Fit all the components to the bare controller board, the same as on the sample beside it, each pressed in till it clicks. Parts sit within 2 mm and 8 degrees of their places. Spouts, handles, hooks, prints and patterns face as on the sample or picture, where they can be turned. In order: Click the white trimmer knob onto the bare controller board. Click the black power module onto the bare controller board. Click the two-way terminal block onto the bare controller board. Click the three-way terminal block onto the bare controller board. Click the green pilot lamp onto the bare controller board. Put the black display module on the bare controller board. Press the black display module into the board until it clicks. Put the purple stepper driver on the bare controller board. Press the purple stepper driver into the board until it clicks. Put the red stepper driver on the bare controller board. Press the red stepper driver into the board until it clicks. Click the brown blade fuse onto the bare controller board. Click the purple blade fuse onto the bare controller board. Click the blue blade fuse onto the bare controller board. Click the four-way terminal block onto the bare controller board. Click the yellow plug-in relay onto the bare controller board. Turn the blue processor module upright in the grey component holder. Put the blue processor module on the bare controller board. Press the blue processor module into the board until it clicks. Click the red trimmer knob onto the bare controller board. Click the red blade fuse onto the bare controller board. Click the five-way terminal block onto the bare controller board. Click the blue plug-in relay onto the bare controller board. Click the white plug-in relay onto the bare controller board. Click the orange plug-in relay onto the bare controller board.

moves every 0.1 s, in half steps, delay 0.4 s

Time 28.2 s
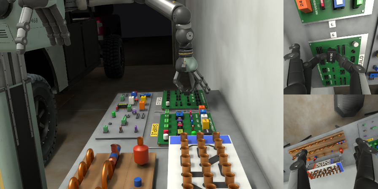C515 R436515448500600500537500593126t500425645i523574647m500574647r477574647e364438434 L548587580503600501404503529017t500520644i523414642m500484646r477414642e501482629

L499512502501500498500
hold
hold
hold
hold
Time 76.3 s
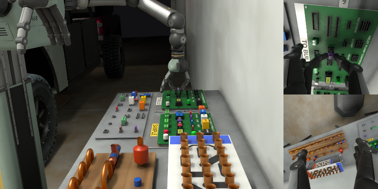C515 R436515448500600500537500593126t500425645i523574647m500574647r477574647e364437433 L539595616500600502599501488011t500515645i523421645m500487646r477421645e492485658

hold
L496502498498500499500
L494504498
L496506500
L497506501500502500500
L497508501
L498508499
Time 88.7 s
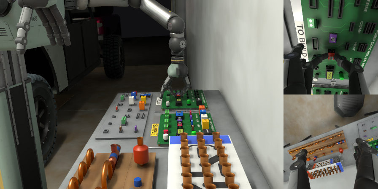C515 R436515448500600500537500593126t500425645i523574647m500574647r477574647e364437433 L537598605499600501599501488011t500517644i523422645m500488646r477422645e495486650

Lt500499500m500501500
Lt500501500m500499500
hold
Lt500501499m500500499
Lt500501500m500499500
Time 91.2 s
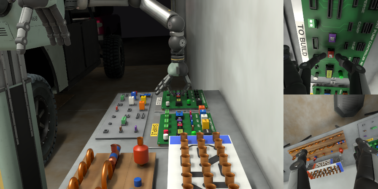C515 R436515448500600500537500593126t500425645i523574647m500574647r477574647e364437433 L538596605500600502599500488023t500521645i523398629m500480647r477402633e495485651

L498500499499500497500t500496500m500505500
Lt500496501m500506500
Lt500496501m500506500
Lt500495500m500506500
Lt500494500m500501500
L499498502t500494499m500500499
Lt500496498m500509496
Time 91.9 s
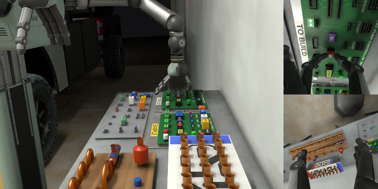C515 R436515448500600500537500593126t500425645i523574647m500574647r477574647e364437433 L538596604501600501599499488013t500517645i523398629m500486647r477399630e495485651

Lt500496498i500503503m500513495r500501501
Lt500496498r500502501
Lt500495498i500505504m500512496r500503502
L499506502t500493497i500506504m500512495r500503502
L499516502t500492496i500505504m500513494r500506504
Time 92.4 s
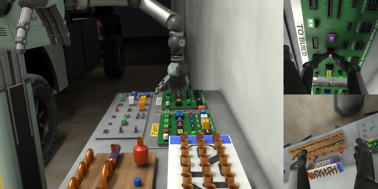C515 R436515448500600500537500593126t500425645i523574647m500574647r477574647e364437433 L538596604501600501599499488006t500512645i523398629m500488647r477398630e495485651

L500526500t500491496i500504503m500514494r500505504
L502532501t500491496i500504503m500515494r500504503
L501534503t500490496i500504503m500517494r500504503
Lt500490496i500504503m500519494r500504503
Lt500489495m500520493r500504503
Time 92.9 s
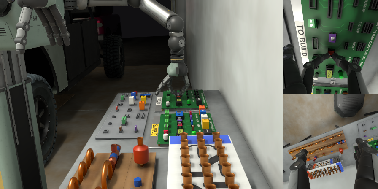C515 R436515448500600500537500593126t500425645i523574647m500574647r477574647e364437433 L538597605501600501599499488004t500512645i523404635m500491646r477403634e495486651

Lt500488495i500503502m500521492r500503502
Lt500487495m500522492r500503502
L499524502t500494498i500501500m500512497r500501500
L499512502t500501500i500499499m500501500r500499499
L499504502500500500500m500499500
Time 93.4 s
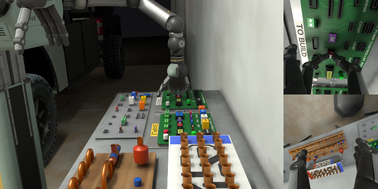C515 R435515447500600500537500593126t500425645i523574647m500574647r477574647e365437433 L538597604501600501599499488004t500512644i523410639m500490644r477410638e495487650

L499500502t500501500r500498499
L497498501t500502500m500499500
L497496501
L494486498t500506500i500499499m500495501r500499500
L491470490t500507501i500493495m500493502r500494496
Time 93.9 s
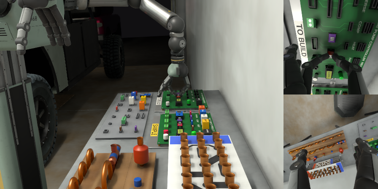C515 R436515447500600500538500593126t500425645i523574647m500574647r477574647e365437433 L538597604501600502599500488006t500512644i523411639m500489644r477411639e495486650

L474464468i500491494r500492494
L452472437i500492494r500492493e511484479
L435484411500498500500i500494495r500494495
L426494396i500496496r500496496
L422498395t500501500r500497498
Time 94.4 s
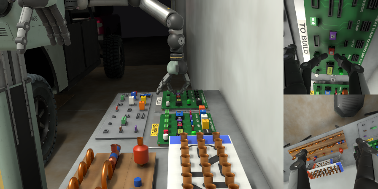C515 R436515448500600500537500593126t500425645i523574647m500574647r477574647e364437433 L537593603501600501599499488017t500518644i523407636m500483646r477406636e495485652

L424500395i500498498
L426500396500498500500i500499499e521506416
L421500396
L423500397
L423500397
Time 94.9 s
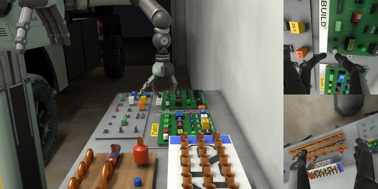C515 R436515448500600500537500593126t500425645i523574647m500574647r477574647e364437433 L518590578502600501599499489021t500520645i523399630m500481646r477398629e499484642

L422500395
L424500395500498500500
L428500401
L433500410e482496397
L442504425e479484409
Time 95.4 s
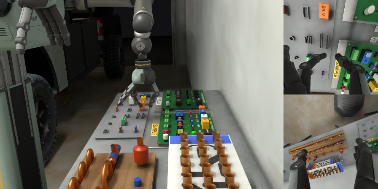C515 R436515447500600500537500593126t500425645i523574647m500574647r477574647e364437433 L497591549502600501599498490022t500521645i523398629m500481646r477398629e502487617

L455510441e479498431
L468516461e483512456
L482520480e488516471
L493516495
hold
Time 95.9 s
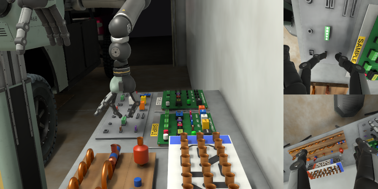C515 R436515447500600500537500593126t500425645i523574647m500574647r477574647e364437433 L479592525502600501600498491022t500521645i523398629m500481646r477398629e497488589

hold
hold
hold
hold
L501500503
hold
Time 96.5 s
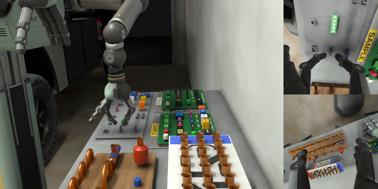C515 R436515447500600500537500593126t500425645i523574647m500574647r477574647e364437434 L475595521502600501600498491022t500521645i523398629m500481646r477398629e494491582

hold
L498498504
hold
L499500502t500499500i500499500m500501500
L497508501498504499500t500496500m500504500
L497516503497508501500
L497520503t500496500i500501501m500504500
L499518502t500496500m500504500
